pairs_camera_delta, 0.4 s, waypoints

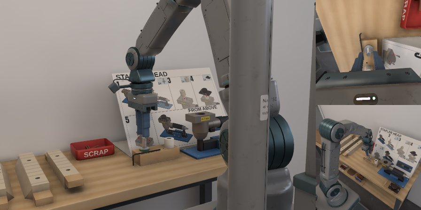R -45 82 1009, 3 98 17, -48 -14 87, 26. Camera 355, -3 -98 -18

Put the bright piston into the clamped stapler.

position x=+2 y=+24 z=+6 rotation rx=+0.0 ry=+0.0 rz=-0.1
